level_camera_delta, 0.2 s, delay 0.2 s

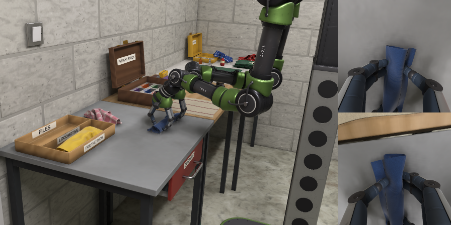R 52 562 1580, -3 100 1, 92 3 -39, 25, tips 0 -22 146, 12 21 147, -12 21 147. L -10 561 1445, -3 100 1, -92 -3 38, 30, tips 0 24 146, 12 -22 147, -12 -24 147. Base. Camera 1381, 2 33 94, 100 -5 0

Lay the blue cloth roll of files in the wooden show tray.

R500500500500500500484t500501499i500493500m500492500 L500500500500500500481t500493500i500508500m500509500 B500500500
